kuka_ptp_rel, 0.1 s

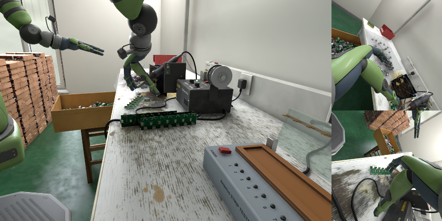R joints 46 4 19 127 38 37 -147, 490 -382 82, 40 -12 -91, 21 98 -3, 118, tips 15 -28 141, 23 110 144, 6 110 144. L joints -40 21 -12 140 20 -47 62, 564 -33 195, 52 -80 -29, -81 -57 12, 118, tips 15 27 141, 23 -110 144, 6 -110 144. Torso joints 301. Camera -37 -829 246, 78 53 -33, 56 -83 2

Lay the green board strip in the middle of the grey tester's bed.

R: PTP_REL {A1 -0.58, A2 0.40, A3 0.14, A4 0.03, A5 -1.39, A6 -0.82, A7 0.56}
